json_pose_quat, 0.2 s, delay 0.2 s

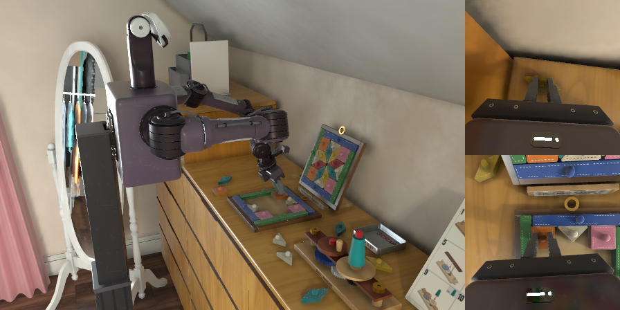R 553 67 1069, 42 4 -91, 7 -100 -1, 19. L 729 490 1060, 53 2 -85, 4 -100 0, 17. Base. Camera -130 -1228 1759, 33 88 -35, 93 -36 -2
{"right": {"position": [0.553, 0.067, 1.069], "rotation": [0.011, -0.976, -0.034, -0.216], "gripper": 0.019}, "left": {"position": [0.729, 0.490, 1.060], "rotation": [0.007, -0.962, -0.019, -0.273], "gripper": 0.017}, "base": [0.000, 0.000, 0.000]}

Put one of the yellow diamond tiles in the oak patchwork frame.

{"right": {"position": [0.552, 0.066, 1.073], "gripper": 0.028}, "left": {"position": [0.729, 0.491, 1.065], "rotation": [0.008, -0.962, -0.019, -0.273], "gripper": 0.000}}
